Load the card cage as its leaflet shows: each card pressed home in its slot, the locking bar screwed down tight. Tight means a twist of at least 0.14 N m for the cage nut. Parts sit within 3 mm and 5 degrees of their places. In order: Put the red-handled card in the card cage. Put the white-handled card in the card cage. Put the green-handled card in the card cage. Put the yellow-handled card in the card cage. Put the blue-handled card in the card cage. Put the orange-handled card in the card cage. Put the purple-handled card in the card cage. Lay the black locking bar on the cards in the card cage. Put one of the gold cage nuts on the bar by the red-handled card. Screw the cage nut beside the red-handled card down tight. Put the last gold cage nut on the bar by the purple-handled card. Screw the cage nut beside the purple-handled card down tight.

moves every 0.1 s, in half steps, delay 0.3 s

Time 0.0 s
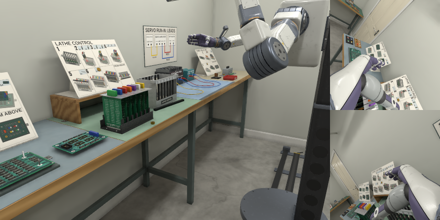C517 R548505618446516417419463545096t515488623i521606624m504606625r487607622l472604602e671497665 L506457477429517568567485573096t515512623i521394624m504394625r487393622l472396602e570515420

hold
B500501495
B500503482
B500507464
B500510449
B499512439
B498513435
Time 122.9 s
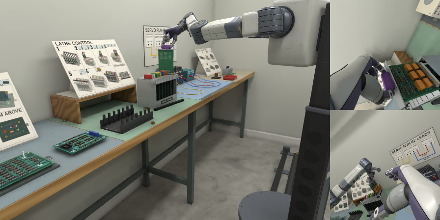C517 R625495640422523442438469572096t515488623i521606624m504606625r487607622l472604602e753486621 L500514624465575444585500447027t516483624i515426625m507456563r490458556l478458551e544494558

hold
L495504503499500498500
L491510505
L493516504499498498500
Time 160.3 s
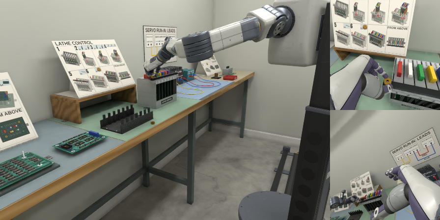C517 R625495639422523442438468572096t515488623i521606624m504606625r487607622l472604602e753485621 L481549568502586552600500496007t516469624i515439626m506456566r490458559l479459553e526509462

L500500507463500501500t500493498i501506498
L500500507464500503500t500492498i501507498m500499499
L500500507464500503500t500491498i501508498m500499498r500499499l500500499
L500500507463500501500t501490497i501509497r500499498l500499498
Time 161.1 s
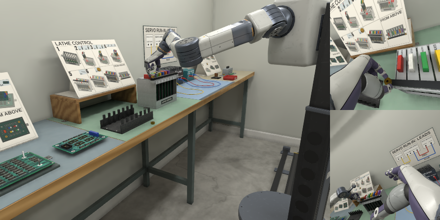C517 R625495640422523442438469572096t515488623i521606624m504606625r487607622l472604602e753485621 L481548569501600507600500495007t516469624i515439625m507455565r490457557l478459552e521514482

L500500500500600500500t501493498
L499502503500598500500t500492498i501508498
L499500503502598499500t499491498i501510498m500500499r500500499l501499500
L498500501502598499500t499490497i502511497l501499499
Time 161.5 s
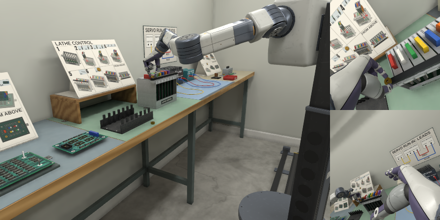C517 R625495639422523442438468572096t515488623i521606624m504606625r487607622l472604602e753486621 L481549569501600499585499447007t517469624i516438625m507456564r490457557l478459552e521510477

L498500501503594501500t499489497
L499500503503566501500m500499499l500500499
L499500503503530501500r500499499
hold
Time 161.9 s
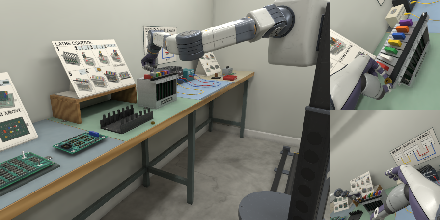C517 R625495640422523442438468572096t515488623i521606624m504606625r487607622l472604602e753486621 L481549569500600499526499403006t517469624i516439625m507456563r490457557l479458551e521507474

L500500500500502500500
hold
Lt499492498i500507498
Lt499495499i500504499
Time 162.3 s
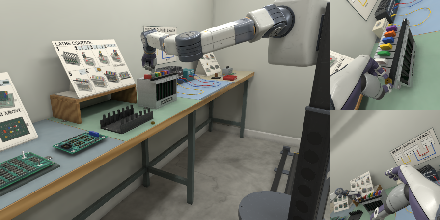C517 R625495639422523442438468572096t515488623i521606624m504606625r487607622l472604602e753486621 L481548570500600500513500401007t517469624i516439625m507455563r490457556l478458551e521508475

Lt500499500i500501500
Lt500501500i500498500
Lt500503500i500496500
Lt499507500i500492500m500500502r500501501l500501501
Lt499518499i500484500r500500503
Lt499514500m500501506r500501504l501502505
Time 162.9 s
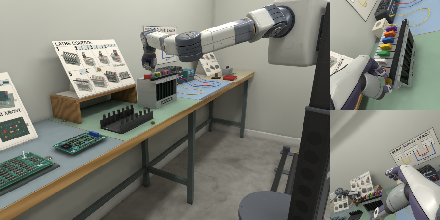C517 R625495640422523442438469572096t515488623i521606624m504606625r487607622l472604602e753486621 L481548570500600500513500401010t517471625i516437625m507455563r490457556l478458551e521508475

Lt499508500m500500506r500503505l501501504
Lm500500506r500502506l501502504
Lm500501505r500500503l500500504
Lm500501504r500500503l500500504
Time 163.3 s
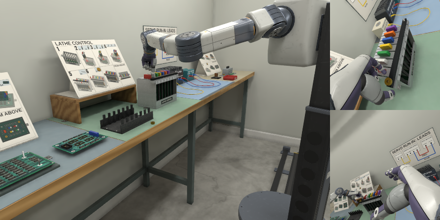C517 R625495640422523442438469572096t515488623i521606624m504606625r487607622l472604602e753486621 L480549570500600500513500401032t516486624i515423625m507455567r490458559l478460554e521508475

Lr500500502l500500502
L500500500500488500500
L502500499500458500500
L503500498500430500500
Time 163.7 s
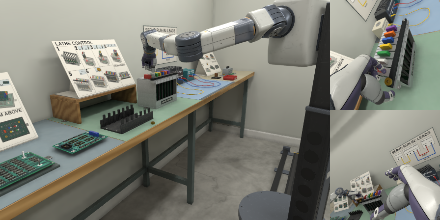C517 R625495640422523442438469572096t515488623i521606624m504606625r487607622l472604602e753486621 L481549570500600500513500401032t515486625i515421625m507456573r490459564l478461559e521508475

L503500498500418500500i499499500l500500501
L501498502500416500500
L499500503500416500500
L499500503501428502500
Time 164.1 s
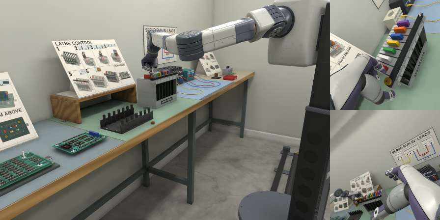C517 R625495640422523442438469572096t515488623i521606624m504606625r487607622l472604602e753486621 L481549569500600500544500410032t515486625i516421625m507456574r490459565l478461559e522507472

L500502500506456506500l501500500
L503506498510484513500
L506510494513498522500e507492465
L509512492516500527500
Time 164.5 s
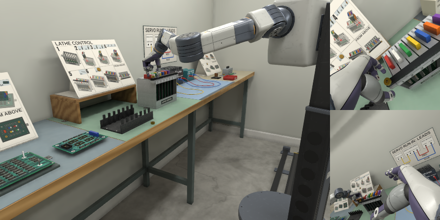C517 R625495640422523442438469572096t515488623i521606624m504606625r487607622l472604602e753486621 L481549570499600500583501444033t515486625i515421625m507456574r490459565l478461560e521509474

L509512492518500531500
L509514495520500530500
L509516495520500530500
L509514495518500531500
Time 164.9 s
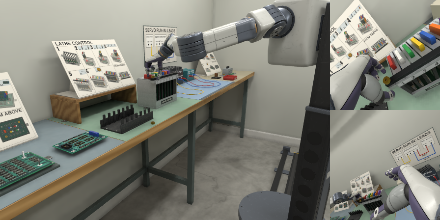C517 R625495640422523442438469572096t515488623i521606624m504606625r487607622l472604602e753486621 L481550569484598510583519448033t515486625i515421625m507456574r490459565l479461560e523508469

L509514495518500531500
L507512496516500527500
L505510497512500521500
L507508496509502515500
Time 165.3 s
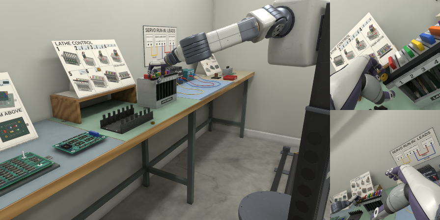C517 R625495640422523442438469572096t515488623i521606624m504606625r487607622l472604602e753486621 L483553568461589524575546453033t515486625i515421625m507456574r490459565l479461560e526510462

L512506493
L516504492
L515502498
L515500502i501504500
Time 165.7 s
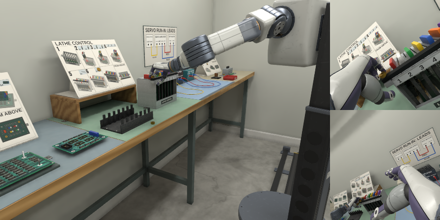C517 R625495640422523442438469572096t515488623i521606624m504606625r487607622l472604602e753486621 L484555568452582530569557456033t515486625i515421625m507456574r490459565l479461560e528512460

L516498504i501507500
L520496502i501508500
L519496496i501510500
L517496490i500510500
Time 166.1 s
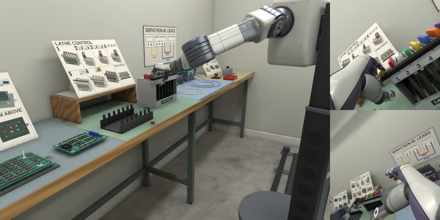C517 R624495640422523442438469572096t515488623i521606624m504606625r487607622l472604602e753486621 L486555568452582531569557456036t515486625i515415625m507456574r490459565l479461560e528512460

L511496484500498500500i500510499
L508496481i499507499
L501496478i498505499
L494498478
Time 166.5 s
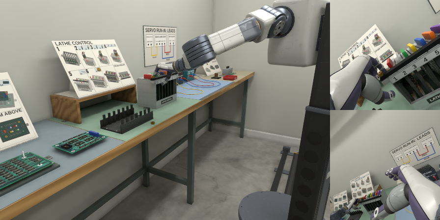C517 R625495640422523442438469572096t515488623i521606624m504606625r487607622l472604602e753486621 L489554568452582531569557455033t515486625i517421626m507456574r490459565l479461560e528512459

L489498478i498499500
L487500487i499496501
L484500496i500495501
L481504504i500494501
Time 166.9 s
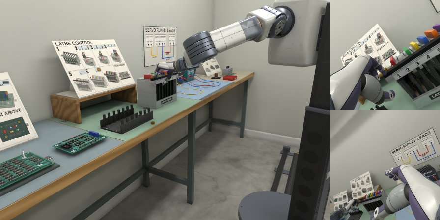C517 R625495639422523442438468572096t515488623i521606624m504606625r487607622l472604602e753486621 L489553563452582531569557456029t515486625i515427625m507456574r490459565l479461560e528508456

L482506509i500492500
L483508515i500490500
L489508521i501489500
L495506524i501491501
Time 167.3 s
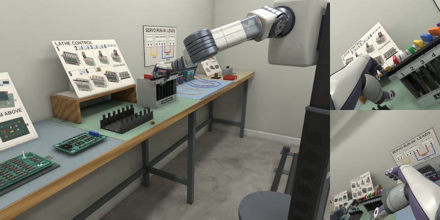C517 R625494639422523442438468572096t515488623i521606624m504606625r487607622l472604602e753486621 L487553562451582530569557456029t515486625i515427625m507456574r490459565l479461560e529508456

L503504524
L509502518i502499501
L511502514i502503500
L510502508i502505500
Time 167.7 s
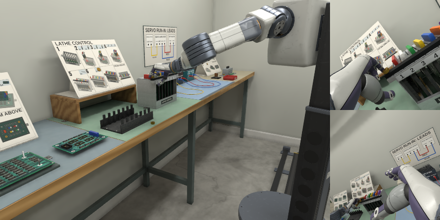C517 R624495640422523442438469572096t515488623i521606624m504606625r487607622l472604602e753486621 L484555566452582531569557456036t515486625i514414626m507456574r490459565l479461560e528511458

Li501506500
L503500501i501507500
Li500508500
Li500509499
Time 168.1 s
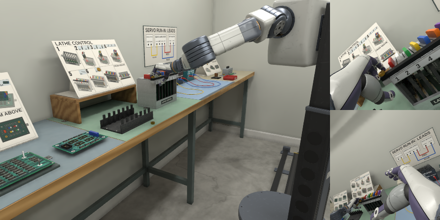C517 R624495640422523442438469572096t515488623i521606624m504606625r487607622l472604602e753486621 L486555568452582530569557456036t515486625i516414626m507456574r490459565l479461560e528513460

Li500510499
Li500510499
L503502498i500510499
Li500510500
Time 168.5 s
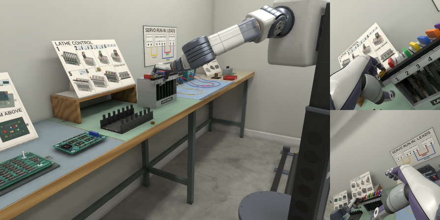C517 R625495640422523442438469572096t515488623i521606624m504606625r487607622l472604602e753486621 L486555568452582530569557456035t515486625i516417625m507456574r490459565l479461560e528513460

L508500498i499511500
L512500497
L516498495i499512499
L515498491
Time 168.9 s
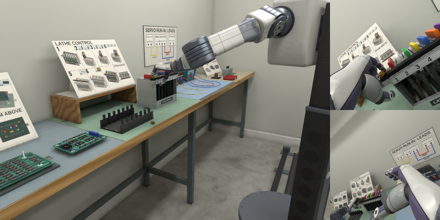C517 R625495640422523442438469572096t515488623i521606624m504606625r487607622l472604602e753486621 L486555568452582530569557456034t515486625i516418625m507456574r490459565l479461560e528513460

L514496485i499511499
L509496480
L503498477i499504499
L498498478i499501499
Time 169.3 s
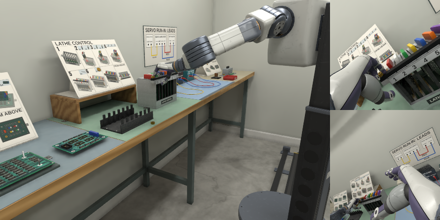C517 R625495640422523442438469572096t515488623i521606624m504606625r487607622l472604602e753486621 L489554568452582531569557455030t515486625i516425625m507456574r490459565l479461560e528513459

L494498482i500496500
L491498485i500493501
L487500489i500493501
L481500495i500493501
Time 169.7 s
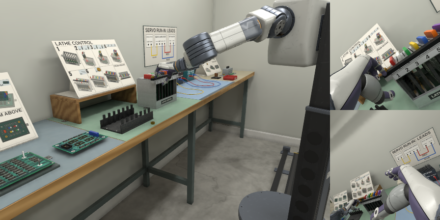C517 R624495639422523442438469572096t515488623i521606624m504606625r487607622l472604602e753486621 L490554564452582530569557456028t515486625i515429624m507456574r490459565l479461560e529510457

L477502504i499492501
L478506511i499490501
L484508519i499488501
L492506521i500489500
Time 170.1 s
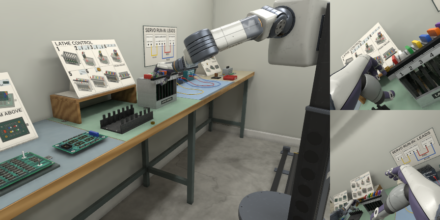C517 R625495639422523442438468572096t515488623i521606624m504606625r487607622l472604602e753486621 L488553562452582530569557456029t515486625i516428625m507456574r490459565l479461560e529508455

L500504523i501491500
L505502520i502496500
L508502516i503501500e497508514
L510502513i502504500
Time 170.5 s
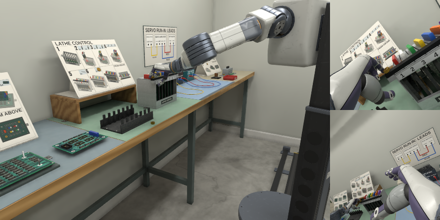C517 R624495640422523442438469572096t515488623i521606624m504606625r487607622l472604602e753486621 L484555565452582530570557456036t515486625i513414625m507456574r490459565l479461560e528511458

L511500507i501506500
L514498503i500507500
L516496500i500508500
L517496494i500509500
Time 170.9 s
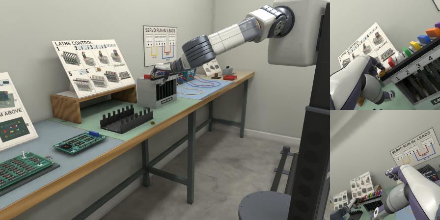C517 R625495640422523442438469572096t515488623i521606624m504606625r487607622l472604602e753486621 L486555568452582530569557456036t515486625i516413625m507456574r490459565l479461560e528513460

L514496489i500510500
L510494485i499510500
L504494479i499509500
L500494477i498507499
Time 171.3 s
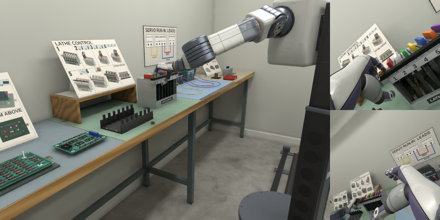C517 R625495640422523442438469572096t515488623i521606624m504606625r487607622l472604602e753486621 L489555568452582531569557455034t515486625i517417626m507456574r490459565l479461560e528512459

L492496475i498504499
L486498476i497500499
L484502489i499496500
L482502497i500494501
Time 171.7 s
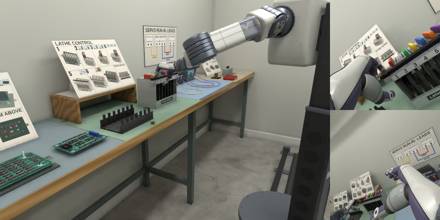C517 R625495640422522442438469572096t515488623i521606624m504606625r487607622l472604602e753486621 L490554565452582530569557455030t515486625i516427625m507456574r490459565l479461560e528510457

L484504508
L484504512i501493501
L487506517i500491501
L490508522i501490501
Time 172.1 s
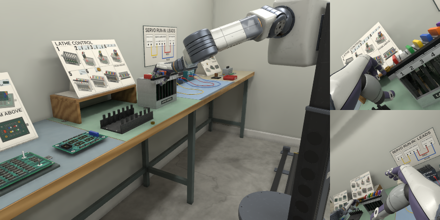C517 R625495639422523442438468572096t515488623i521606624m504606625r487607622l472604602e753486621 L487554562452582530569557456030t515486625i515426625m507456574r490459565l479461560e529507455

L497508525i501491500
L505506525i502495500
R503500501 L510502517i502500500
L512500512i502503500
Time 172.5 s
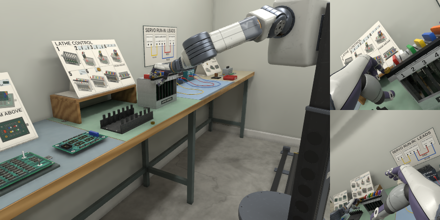C517 R624495639422523442438469572096t515488623i521606624m504606625r487607622l472604602e753486621 L484555564451582530570557457034t515486625i514418626m507456574r490459565l479461560e528510457

L509500507i501505500
Li500506500
Li500507500
Li500508500
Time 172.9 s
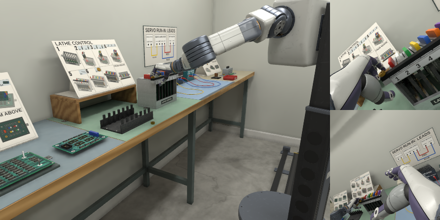C517 R625495640422523442438469572096t515488623i521606624m504606625r487607622l472604602e753486621 L486555568452582530569557456036t515486625i516414625m507456574r490459565l479461560e528513460

hold
Li500509500
Li500509499
Li500510499
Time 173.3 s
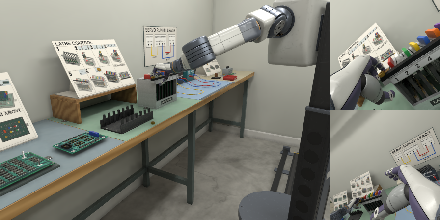C517 R625495640422523442438469572096t515488623i521606624m504606625r487607622l472604602e753486621 L486555568452582530569557456035t515486625i516416626m507456574r490459565l479461560e528513460

Li500510499
Li500510499
hold
Li499510499
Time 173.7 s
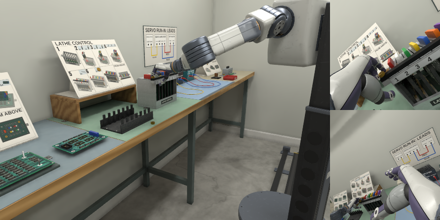C517 R624495640422523442438469572096t515488623i521606624m504606625r487607622l472604602e753486621 L486555568452582530569557456034t515486625i516418625m507456574r490459565l479461560e528513460

L504502495
L509500495i499511500
L513500495
L516498492
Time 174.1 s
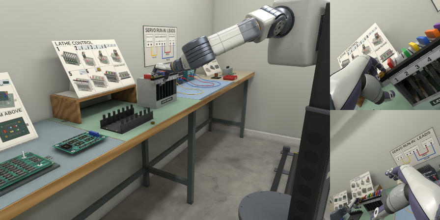C517 R624495640422523442438469572096t515488623i521606624m504606625r487607622l472604602e753486621 L486555568452582531569557456034t515486625i515419625m507456574r490459565l479461560e528513460

L516498488i500512499
L512496481
L507498480
L500498477i499505499
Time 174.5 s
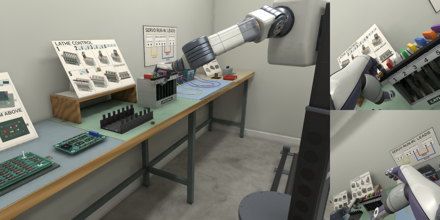C517 R625495640422523442438469572096t515488623i521606624m504606625r487607622l472604602e753486621 L488554568452582531569557455032t515486625i515422626m507456574r490459565l479461560e528513460

L497498476i499501499
L493498481i499496500
L489498486i500493501
L484502493i500493501
